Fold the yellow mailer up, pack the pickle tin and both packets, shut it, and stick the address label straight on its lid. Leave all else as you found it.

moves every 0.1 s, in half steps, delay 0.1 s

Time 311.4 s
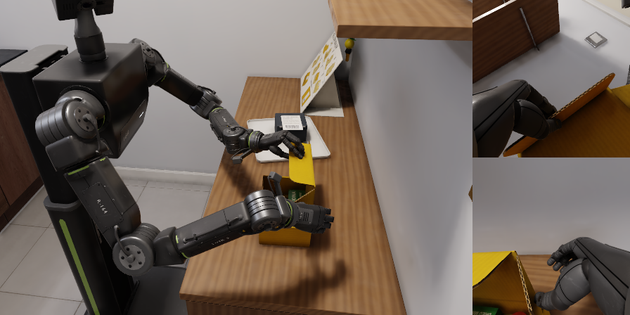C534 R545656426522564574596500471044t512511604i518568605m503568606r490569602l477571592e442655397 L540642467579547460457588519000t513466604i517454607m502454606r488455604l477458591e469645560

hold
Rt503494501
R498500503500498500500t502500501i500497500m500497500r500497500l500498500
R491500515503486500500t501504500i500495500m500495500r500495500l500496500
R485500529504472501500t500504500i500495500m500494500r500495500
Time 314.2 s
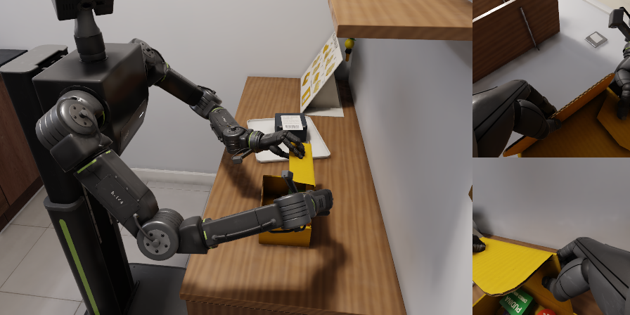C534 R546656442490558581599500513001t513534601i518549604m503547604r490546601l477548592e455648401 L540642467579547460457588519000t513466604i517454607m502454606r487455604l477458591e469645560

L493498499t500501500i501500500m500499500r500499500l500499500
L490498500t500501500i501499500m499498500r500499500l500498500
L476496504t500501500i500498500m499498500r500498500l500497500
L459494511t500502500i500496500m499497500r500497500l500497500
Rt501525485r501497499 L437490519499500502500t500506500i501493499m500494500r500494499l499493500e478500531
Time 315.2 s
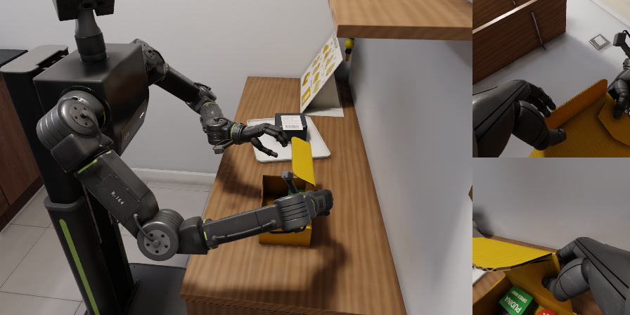C534 R547656442490558581599499513001t513534601i518548604m504547604r490545600l477548592e455648401 L526641478574553459447584511041t513486604i518430603m502436605r488436603l476435592e461643573

L512512603473484535500m501497500l501495500e466460567
L514512602473484535500e467454566
L518512597474484533500e471450561
Rt499524486m500492496r500496498 L521512590476486534500
L532516580476486534500
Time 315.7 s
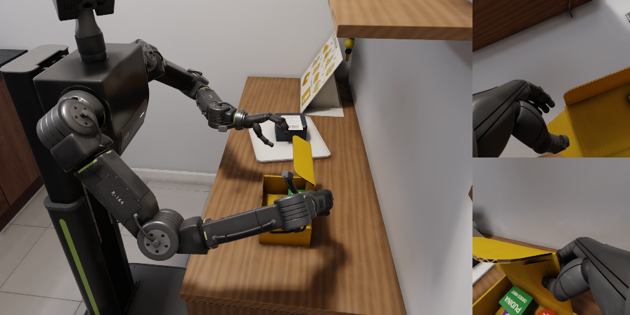C534 R547656442490558581599499513001t513534601i518548604m503547604r490545600l477548592e455648401 L529644498564563456427568490046t512490604i517431605m503431605r489430602l477429592e454633587

L540518569475484536500r500501500
L553520556475484536500
L564520542475484536500
L575522528476484534500
Rt498524487r501496498 L583524516476484534500
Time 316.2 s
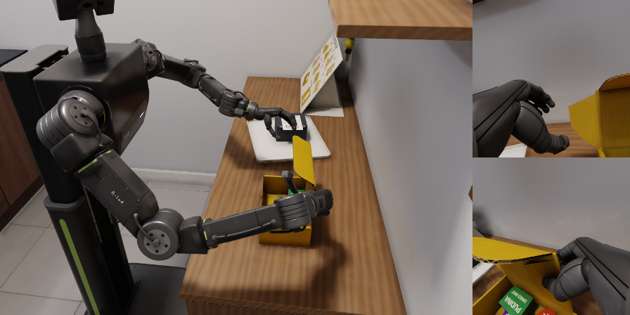C534 R547656442490558581599499513001t513534601i518548604m503547604r490545600l477548592e455648401 L539648511551569449414543471046t512490604i517431605m503431605r489431602l477429592e455628589

L592526508476486534500e558502461
L596526503476486534500
L596526501476486534500
L591524497477486533500
L567520481482488524500
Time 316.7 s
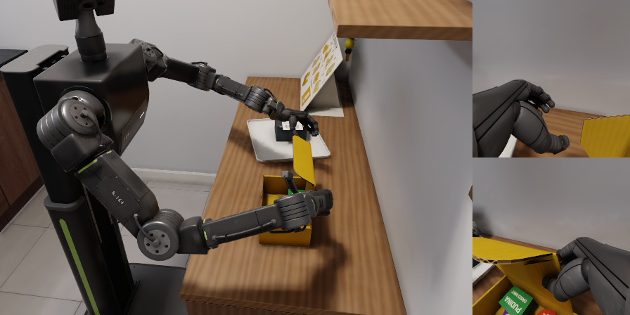C534 R547656442490558581599499513001t512534602i518548604m503547604r490545600l477548592e455648401 L559654512539571441411513457046t512490604i517431605m503431605r489431602l477429592e468629580

L541514466488492516500
L511508460
L490502464
Rt498527486i499480491m501489497r500495497l500497500 L474500475
L468500483
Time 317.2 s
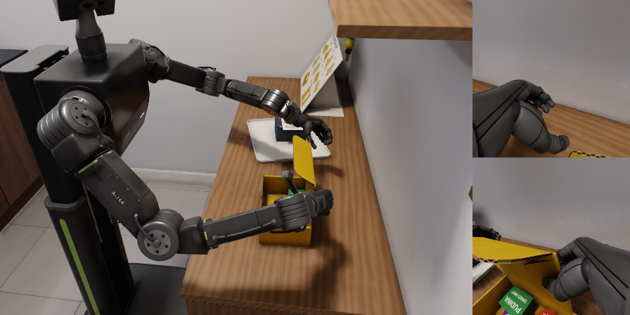C534 R547656442490558581599499513001t512534602i518548604m503547604r490545600l477548592e455648401 L564657506535570438412501453046t513490604i517431605m503431605r489431602l477429592e472631573

L465502486500506500500e491498511
L467502484500512500500
Rt499529484m502490495r501497498 L468500480498524499500
L468500473498534499500t501502501
L471500472494540498500t501503501
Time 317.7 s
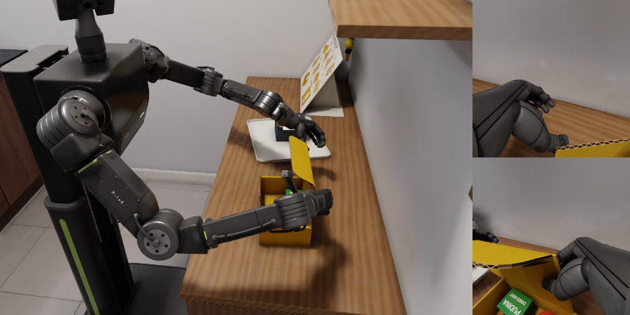C534 R546656442490558581599499513001t511532603i516546604m502545605r490544599l477545592e455648401 L557657502530570435408502460045t512488604i517431605m503431605r489431602l477429592e470630576

L473500469491542498500
L476502472488542499500
L482500474490538497500
L491498483491526498500
L496498492496514499500t500501499
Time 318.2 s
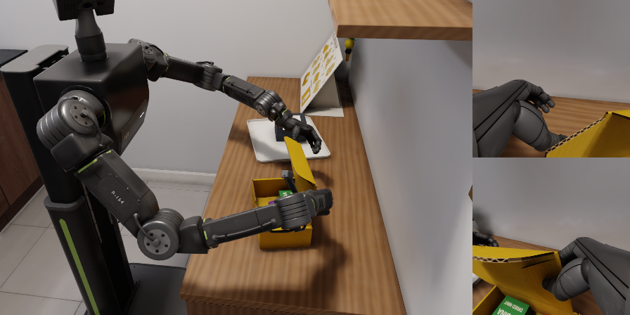C534 R546656442490558581599499513001t511533603i517546604m502546605r491545599l477545592e455648401 L552657496510565425401502489046t513490605i517431605m503431605r489431602l477429592e471626579

hold
Lt500502499
hold
Lt500503500
R498510499499506502500 L498498503502508501500
R498512499499512502500 L497496513504522505500t500503500
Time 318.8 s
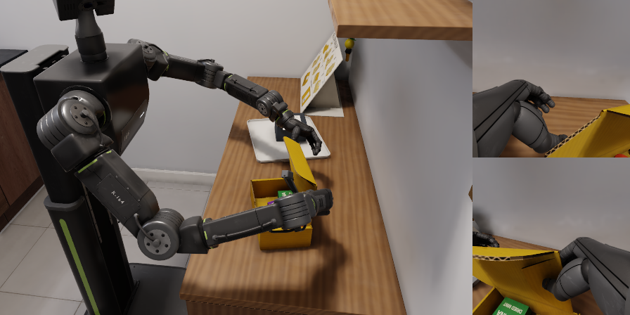C534 R546656442489558581599499513001t511533603i517546604m502546605r491545599l477545592e455648401 L552657495507564424400501493046t513489604i517431605m503431605r489431602l477429592e471625579

R497514500499520502500 L496494522508536506500t500503500
R496514499499528502500 L490492525509544505500t500503500
R496514499499530502500i500483491r500496498l500497499 L482492517509544502500
R496514499499530502500 L470492500506542499500
R496514499499522502500t508532480m502490494r500500501 L464494485505538496500
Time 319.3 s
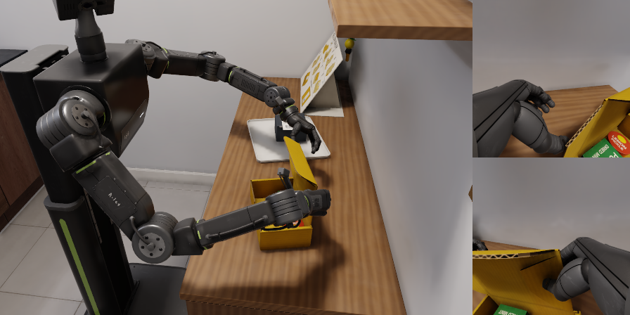C534 R547656442502558581600499498000t510533602i517546604m502546605r490547600l476545592e450652401 L549656500485568428402498518047t513490604i517431605m503431605r489431602l477429592e473618580

L464498475505532496500
R497514500502508501500 L468498470504526498500
Rt505530482i499482491m499487493r500495498l502498499 L472500468503518500500
Rt505529483i499480490r500494497 L477498467502512501500
L480498467
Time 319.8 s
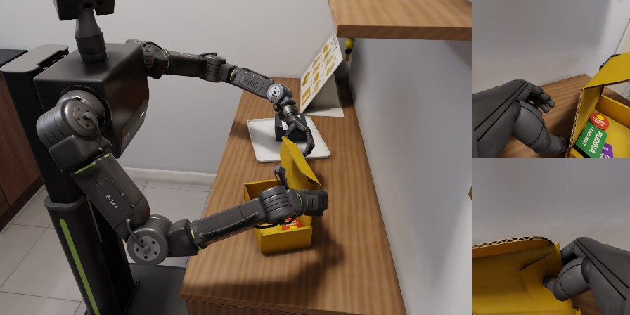C534 R547657442508558581600499491000t512535601i518547605m502548606r490551602l475545592e448654401 L542656495473570435407499538047t511491604i517431605m503431605r489431602l477429592e474619579

Rt504528483m504486492r501493497l504497499 L484498465
L487498462t503501501
L491500463e513496487
R500510497 L494500462t505500501
L496500469
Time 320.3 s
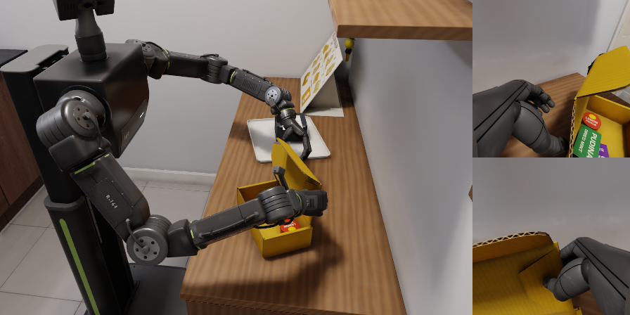C534 R546657442507558581600499492000t512535601i518547605m502548606r490551602l475546592e448654401 L539656488471571435408499540048t510492605i517431605m503431605r489431602l477429592e477619576

Lt506500500
R501510498499504502500 Lt506500500
Rt504529483i498481490l505496498 Lt507500500
Lt507500500
R500510497t504528484l500499500 Lt507501500
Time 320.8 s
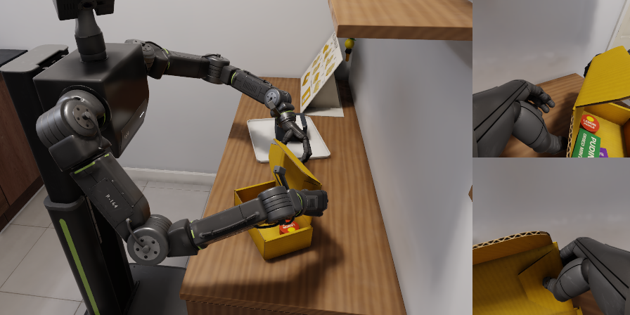C534 R546657443507558581600500492000t511534601i518546604m503548606r491552602l479543591e449653401 L539656485471571435408499540046t511490605i517431605m503431605r489431602l477429592e477619575

Lt507501500
Lt507502500
hold
Rr500491496 L498498506500496500500t502496500i500505500m500505500r500505500l500503500
L494498528500488500500t500495500
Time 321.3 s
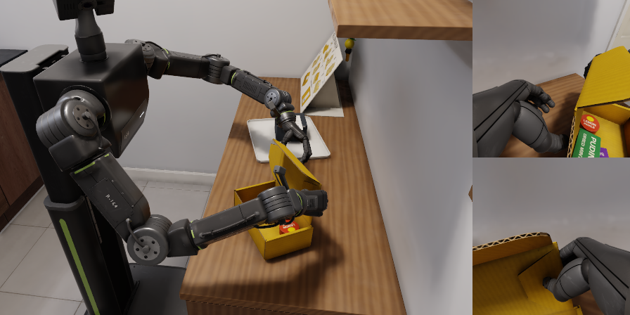C534 R546657442507558581600500492000t511534601i519546604m503548606r490552602l477543591e448653401 L539656485471571435408499540044t513488604i517432605m503432605r489432602l477430592e477619576

L489498557500476500500i500505500m500505500r500505500l500503500
L482500585500466500500t500497500m500501500l500504500
R498508499t503527485l500501500 L481500599501460498500t501488498i500506500m500503499
R498502499 L483500603501458498500t502479494i500511498m500506498
R497498500499506502500 L497498592500456497500t500503500i500500501m500501500
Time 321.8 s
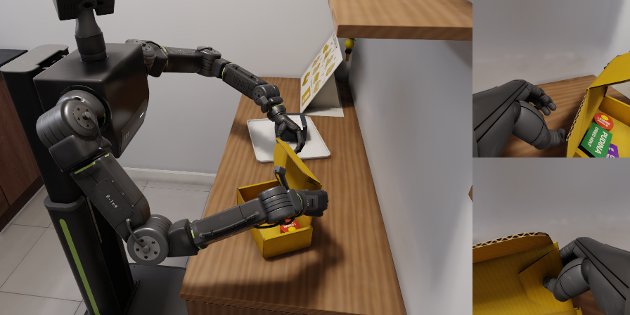C534 R546657442507558581600500491000t511534601i519546604m503548606r490551602l477543591e448653401 L537656502488571431401499517021t514474602i517441605m503439604r489437602l477435592e466614588

R492498501499510502500 L521498567498456499500i500496501
R486498502500516500500 L544498541500460500500
R480500503498520499500 L555498517500466500500t499506501
R477500500498522499500 L552500505500474500500
R476500502500522500500t503526486r501491496l500499500 L534500499500482500500
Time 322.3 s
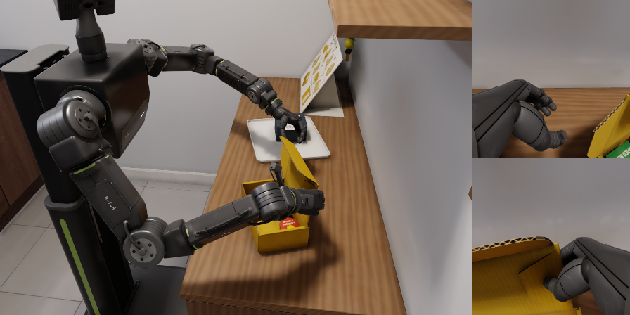C534 R544656443515559580598500482000t511535601i519546605m502548606r490551602l477544591e444656402 L545656511507571430401500490033t513484604i517437606m503438605r489437602l477435592e463616590

R479500501500518500500
R486500502500512500500
hold
hold
hold
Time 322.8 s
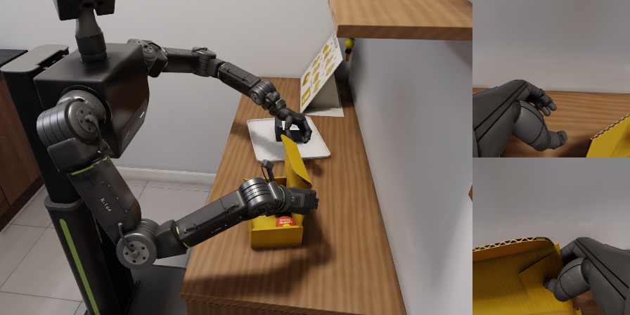C534 R542656443521559578596500474000t511534601i519546605m502548606r490551602l477543591e440659404 L548656511510571430401500486034t513484604i517437606m503438605r489437602l477435592e464617589

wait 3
L497498498
hold
Rt503526487i498480489r500490495l500501500
hold
hold
R498500499500502500500
Lt500499500i500502500m500502500r500502500l499499500
Rt503526486i500481490m502486492l500499500 L474500495497492498500m500501500r500505500l499504500
L441498488492480497500t501491499i500506499m500502500l500505500
L428496469490472497500t500497500i500504500m500503500l500501499e464532510
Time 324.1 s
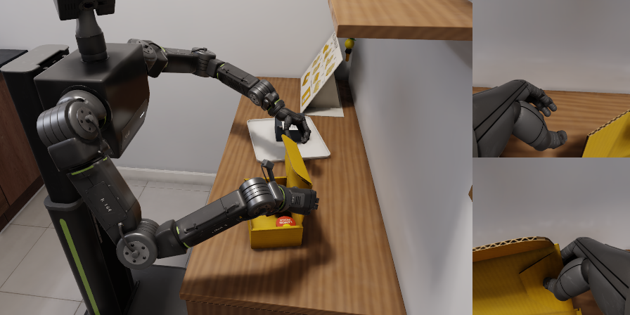C534 R542656443522558578596500473000t510534602i517546604m504548606r490551601l477543591e440659404 L544656510513570430402500482030t513482604i517440605m503439605r489441602l477438592e462618590

L435494450488468496500t500494499i500504499l500502499e481546493
L461496439490474497500t499502501i500500501m500501500l500501500
L484498439492480497500t500496500i500503500m500501500
L499498456t501488497i500507498m500504499
L501498476498494499500t500501500i500499500m500501500
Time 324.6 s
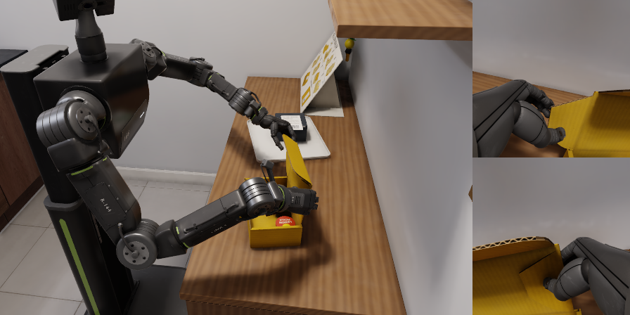C534 R542656443522558578596500473000t510534602i516546604m505547606r489550601l477543591e441659404 L537655500527565429406500465018t513475604i517446605m503443605r489442602l477440592e461628586

hold
Rt503525487m500487493r501490494l500501500
Lt500503501
L498500499
hold
